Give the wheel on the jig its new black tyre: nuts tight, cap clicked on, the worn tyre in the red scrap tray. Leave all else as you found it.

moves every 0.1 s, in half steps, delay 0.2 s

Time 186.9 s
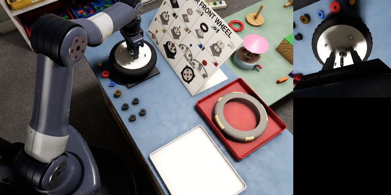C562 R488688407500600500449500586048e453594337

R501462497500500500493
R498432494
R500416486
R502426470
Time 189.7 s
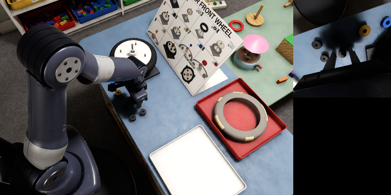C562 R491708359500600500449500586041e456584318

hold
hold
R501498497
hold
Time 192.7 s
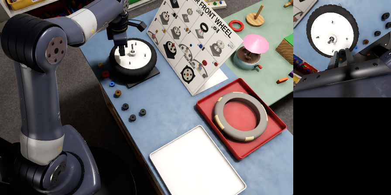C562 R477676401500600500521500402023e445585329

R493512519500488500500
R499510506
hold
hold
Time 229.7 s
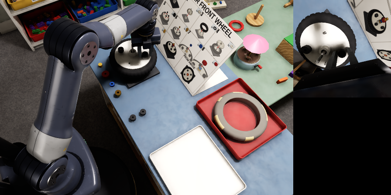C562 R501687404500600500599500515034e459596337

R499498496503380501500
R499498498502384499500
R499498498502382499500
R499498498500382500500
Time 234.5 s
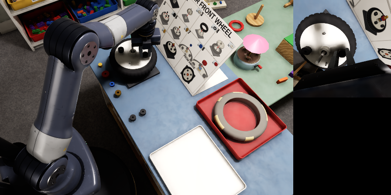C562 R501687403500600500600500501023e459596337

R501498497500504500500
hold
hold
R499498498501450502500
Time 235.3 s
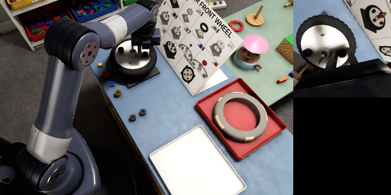C562 R501687404499600500600501505033e459596337

R499498498501380502500
R501498497503382501500
R501498497503380501500
R501498497502380499500
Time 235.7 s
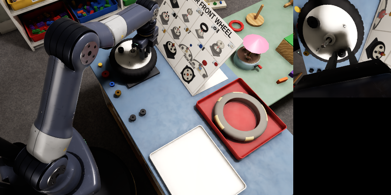C562 R501687404500600500550500587033e459596337

R499498498502380499500
R498498497501382502500
R499498498501382502500
R501498497502380499500
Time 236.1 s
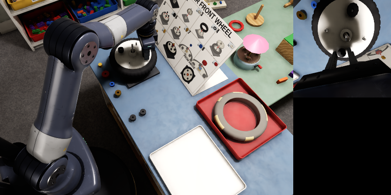C562 R501687403500600500464500593033e459596337

R501498497502380499500
R499498498500382500500
R499500498500382500500
R498498497501380502500
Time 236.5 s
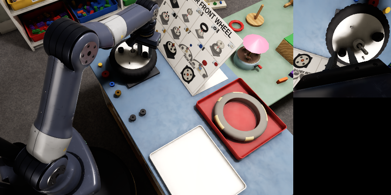C562 R501687403500600500405500530033e459596337

R499498496503380501500
R501498497503380501500
R501498497502380499500
R501498497502382499500
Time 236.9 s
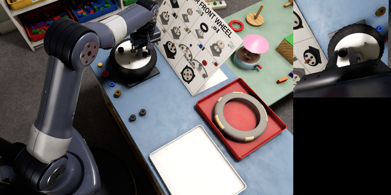C562 R501687403499600500411500455033e459596337

R499498498500382500500
R499498498501380502500
R499498498503388501466
R501498497502432499500
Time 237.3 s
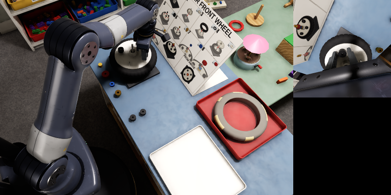C562 R501687403500600500490500400033e459596337

R501498497500476500500
hold
R499498498500508500500
R499498498500550500500
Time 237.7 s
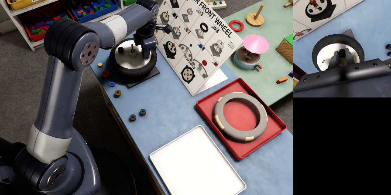C562 R501687403499600500532500405022e459596337

R499498498500594500500
R499498498499614498500
R499498498499618498500
R499500498497620499500
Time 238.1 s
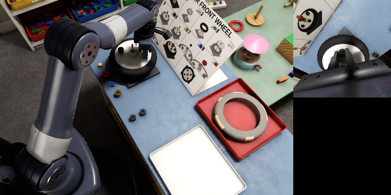C562 R501687403499600500486500401022e459596337

R499500498498618501500
R499500498500618500500
R499500498500618500500
R499500498498618501500
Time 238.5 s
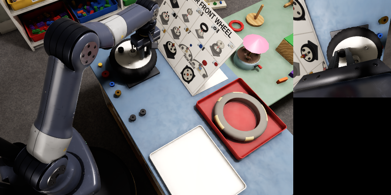C562 R501687403500600500414500449022e459596337

R499498498498620501500
R499498498498620501500
R499498498498618501500
R501498497500620500500
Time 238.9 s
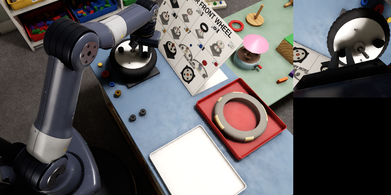C562 R501687403500600500406500535022e459596337

R501498497500620500500
R501498497500618500500
R501498497498618501500
R501498497498618501500
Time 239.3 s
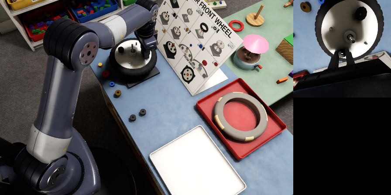C562 R501687403500600500468500595022e459596337

R501498497500618500500
R501498497499620498500
R501498497499618498500
R501498497500620500500
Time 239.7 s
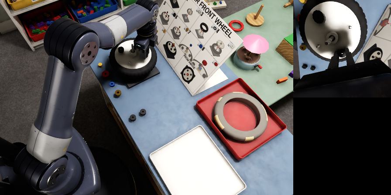C562 R501687403499600500544500590022e459596337

R501498497500620500500
R501498497498616501500
R499498498497610499512
R499498498499572498500
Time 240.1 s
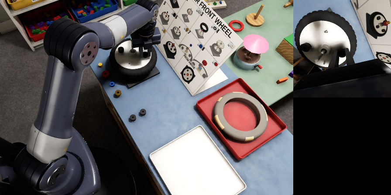C562 R501687403500600500599500513022e459596337

R499498498500524500500
hold
R501498497500492500500
R501498497502450499500
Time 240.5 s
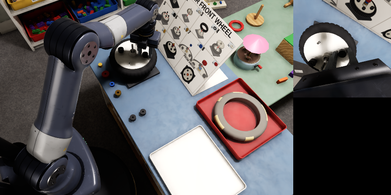C562 R501687403500600500595500470034e459596337

R499498498503406501500
R498498497501386502500
R501498497501382502500
R501498497503378501500
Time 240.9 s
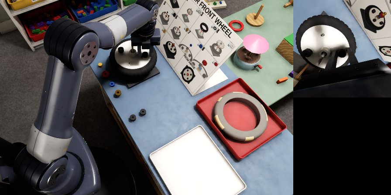C562 R501687404500600500599500515034e459596337

R501498497502378499500
R499498498502380499500
R499498498501382502500
R499498498501380502500
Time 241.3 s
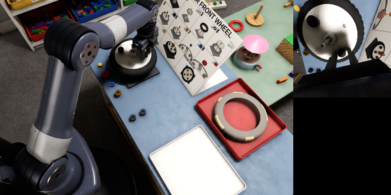C562 R501687403500600500559500581034e459596337

R501498497502382499500
R499498496502380499500
R498498497501380502500
R499500498501384502500
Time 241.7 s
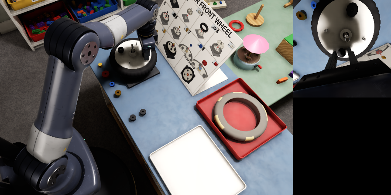C562 R501687404500600500475500597034e459596337

R501500497502380499500
R501498497502382499500
R499496498501378502500
R499498498501378502500
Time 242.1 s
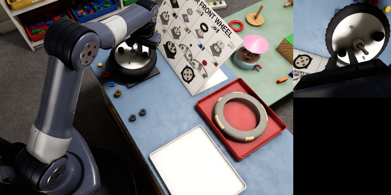C562 R501687403500600500405500531034e459596337

R501498497502380499500
R501498497502382499500
R499498498503382501500
R499498498501382502500
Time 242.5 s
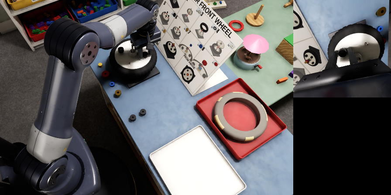C562 R501687403500600500411500454034e459596337

R499498496502380499500
R499498496502380499500
R499498498502390499466
R500498500500432500500
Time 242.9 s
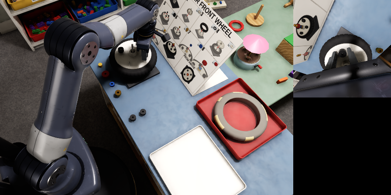C562 R501687403500600500491500400034e459596337

R499498498500476500500
hold
hold
hold
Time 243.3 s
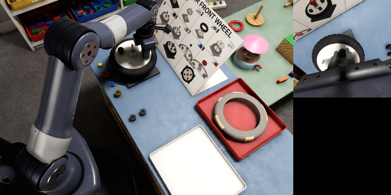C562 R501687404500600500532500405024e459596337

R501498497500546500500
R501498497500592500500
R501498497500610500500
R501498497498608501500
R499498498498610501500
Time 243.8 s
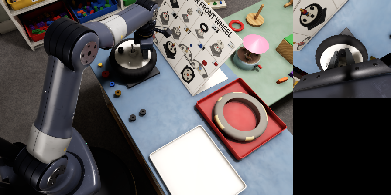C562 R501687403500600500499500400023e459596337

R499498498498610501500
R499498498499610498500
R501498497500608500500
R501498497498610501500
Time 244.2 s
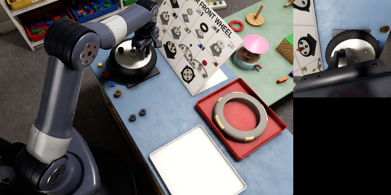C562 R501687403500600500426500433023e459596337

R501498497498610501500
R499498498497612499500
R499498498499610498500
R501498497500608500500
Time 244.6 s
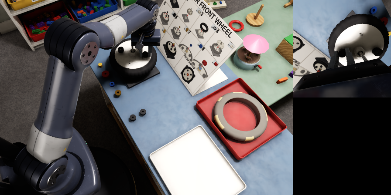C562 R501687403500600500400500497023e459596337

R501498497500608500500
R501498497500586500500
R501498497500568500500
R501498497500558500500
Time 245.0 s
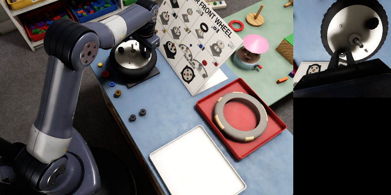C562 R501687403500600500437500577023e459596337

R501498497500554500500
R501496497500552500500
R501496497500554500500
R501496497500556500500
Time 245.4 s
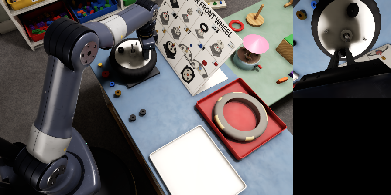C562 R501687403500600500478500598023e459596337

R499496498500556500500
R499496498500556500500
R500496500500554500500
R502498499501540502500
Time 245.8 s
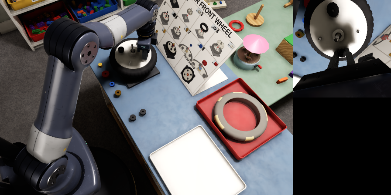C562 R501687403500600500519500598023e459596337

R502498499503526501500
R500496500503520501500
R499498498500496500500
hold
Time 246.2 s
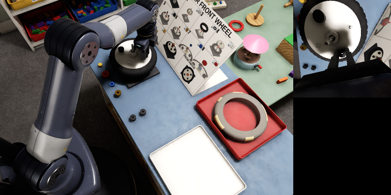C562 R501687403500600500547501588023e459596337

hold
R499498496
hold
R499498496498498501515
hold
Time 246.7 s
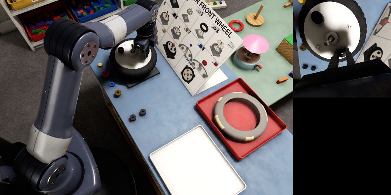C562 R501687403500600500546500589023e459596337

R499496498
R499484498
R498472494
R496468483
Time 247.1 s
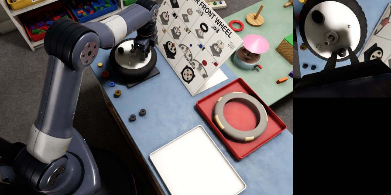C562 R501687403500600499545501589038e459596337

R495474467501494502500
R488492438501480502500
R483508413500466500503
R479520396502452499500
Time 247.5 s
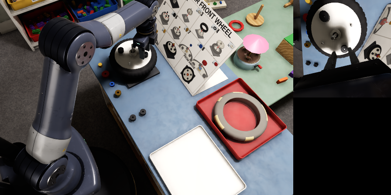C562 R500681400499600499543501590038e458593333

R479526389500446500500
R477528386500442500500
R478530387501442502500
R479530389501444502500
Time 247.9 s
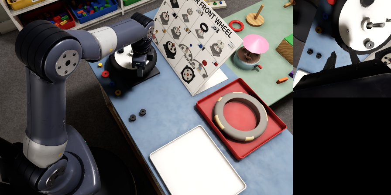C562 R497685382500600500517500599041e453584321

R479532392500444500500
R477532393500446500500
R482532407500456500500
R487532429498472501500
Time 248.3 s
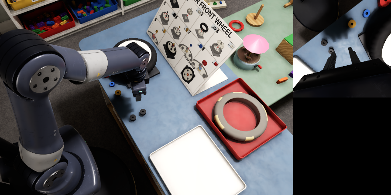C562 R493692358499600500474499597041e449578309

R492530455497488499500
R497522481499496498500
R498514494
hold
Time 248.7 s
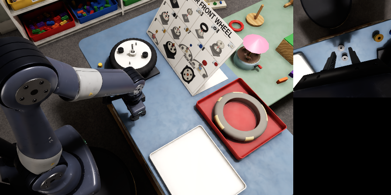C562 R489700340499600500449500586041e448576304

R500502500
R500500500
hold
hold
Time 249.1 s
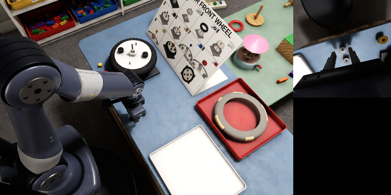C562 R489702339500600500448500586041e449577305

hold
hold
R500500500
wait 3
R500506500
R500514500
R499522498
R499526498
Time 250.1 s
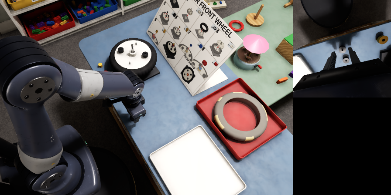C562 R489702340500600500448500586041e449577305

R500522500
R500514500
R499506498502502499500
hold
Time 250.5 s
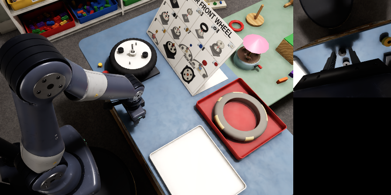C562 R489707340500600499448500586041e453579308

R499498498500500500500
R500498500500500500460
R500498500500500500460
R502500499500500500464
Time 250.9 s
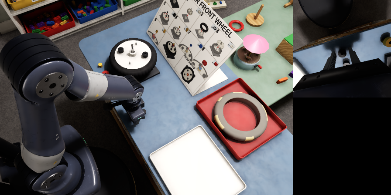C562 R489708340500600500449500586041e453579308

R501500497
hold
R499500498
hold
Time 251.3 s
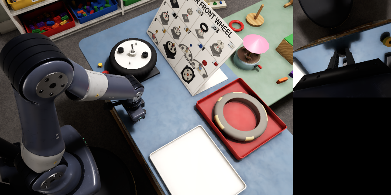C562 R489708340500600500449500586023e453579308

hold
R500486500
R501472504500496500500
R501456523500482500500
R501446545501466502500
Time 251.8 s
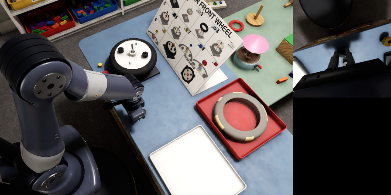C562 R489706340500600500449500586023e452579308

R502446561501442502500
R503452570501422502500
R502454575500410500500
R501456574502408499500
